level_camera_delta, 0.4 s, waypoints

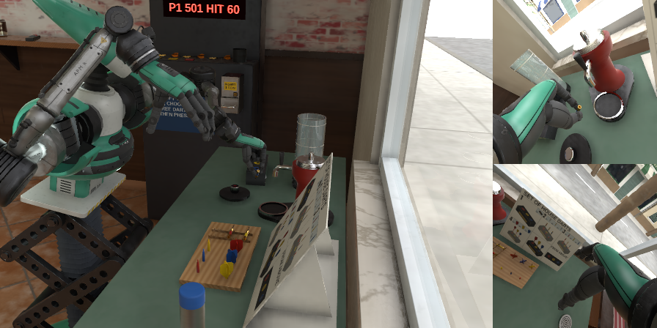R -124 263 858, 0 100 1, 99 0 -16, 96, tips 15 -12 123, 21 106 124, 4 106 125, -13 107 122, -28 104 102. L 50 540 1342, 19 98 0, -94 18 -31, 0, tips 15 -36 124, 16 -54 126, 6 -44 65, -10 -43 57, -22 -41 52. Base. Camera 669, 1 36 93, 100 -2 0

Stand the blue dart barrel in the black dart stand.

R500500500500500500500t500500500 L514486611458478488500t501493498i501508497m500500501r500500500l500500501 B500500500
